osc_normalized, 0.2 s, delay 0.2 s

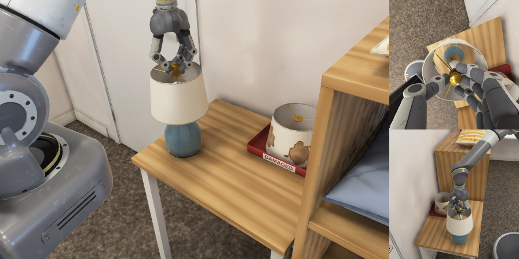R 659 150 334, 0 0 -100, 84 -55 0, 22, tips 0 -21 175, 30 12 175, 0 25 178, -30 13 175. Camera -106 -438 786, 66 46 -59, 53 -85 -7

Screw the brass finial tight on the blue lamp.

[-0.003, -0.004, 0.001, 0.001, -0.001, -0.443, 0.91, 0.000, -0.015, 0.008, 0.000, 0.008, 0.002, 0.000, 0.006, 0.001, 0.000, 0.009, 0.002]
